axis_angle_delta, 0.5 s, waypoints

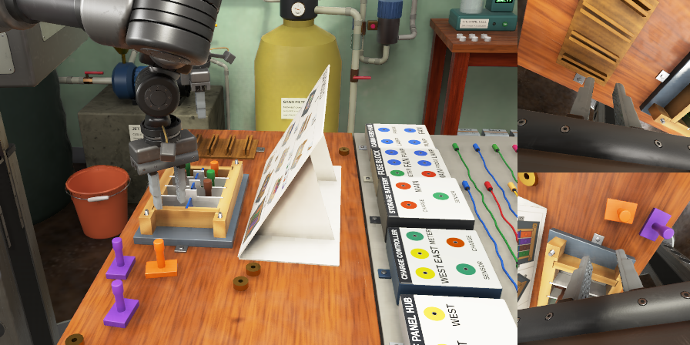R 349 -211 124, 1 0 -100, -88 -47 -1, 34. L 371 250 121, 0 0 -100, 18 -98 0, 27. Base. Camera 507 -1091 624, 1 89 -45, 100 -2 -2

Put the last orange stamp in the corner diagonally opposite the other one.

right position: -1.8 -5.4 -2.6; rotation: -0.19 0.42 -0.88 1.2
left position: 0.0 0.0 0.0
base: 0.0 0.0 0.0
